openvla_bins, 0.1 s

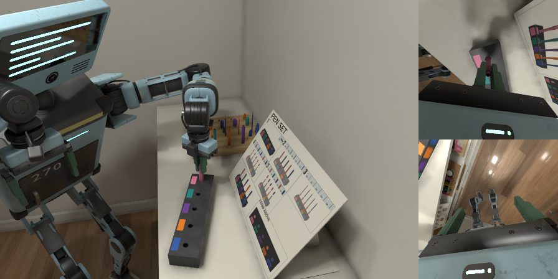R -369 104 648, 4 84 54, -62 45 -65, 110. L -28 97 939, 4 84 54, 79 31 -53, 11. Base. Camera 1489, -4 -84 -54

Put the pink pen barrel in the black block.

128 128 128 128 128 128 255 128 128 128 128 128 128 70 128 128 128
